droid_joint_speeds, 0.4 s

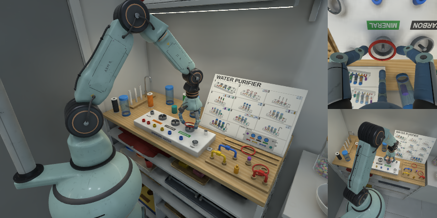R joints 68 30 110 11 37 -88, 168 -443 76, 2 -2 -100, 98 19 1, 71, tips 0 -42 147, 36 21 147, -40 23 146. Torso joints 292. Base. Camera -599 -226 591, 87 -9 -48, -13 -99 -5

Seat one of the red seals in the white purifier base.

[0.01, -0.03, 0.12, 0.14, -0.20, -0.14, 0.50, 0.000, 0.000, 0.000, 0.000, 0.000, 0.000, 0.000, 0.000, 0.000, 0.000, 0.000, 0.000, 0.000]
